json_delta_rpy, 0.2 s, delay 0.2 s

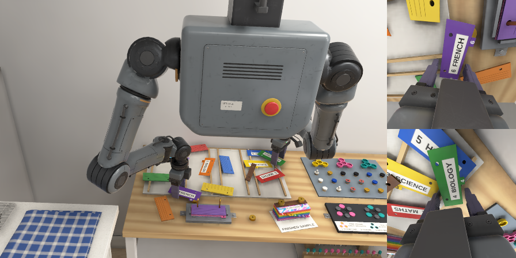R 487 -291 790, 2 0 -100, 76 -65 1, 63. L 249 165 787, 7 0 -100, -95 32 -7, 62. Base. Camera -809 143 1692, 86 -2 -51, 0 -100 5

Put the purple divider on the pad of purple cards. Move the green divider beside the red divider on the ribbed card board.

{"right": {"rotation": {"roll": 0.1, "pitch": -0.1, "yaw": 0.0}, "grip": 0.49}, "left": {"grip": 0.46}}
